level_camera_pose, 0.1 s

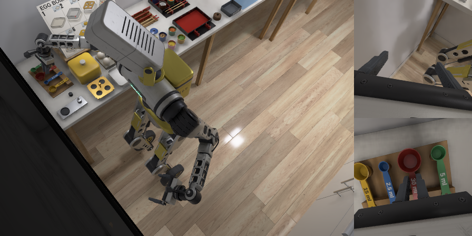R -652 1267 923, -21 95 -22, -73 0 68, 16. L 11 1265 268, -77 57 28, 35 0 94, 110. Base. Camera 2070, 8 89 45, 100 -9 0
R337817481479595478427500568016 L503816317423557528535500594110 B500500500

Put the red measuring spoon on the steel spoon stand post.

R337817481479595478427500568012
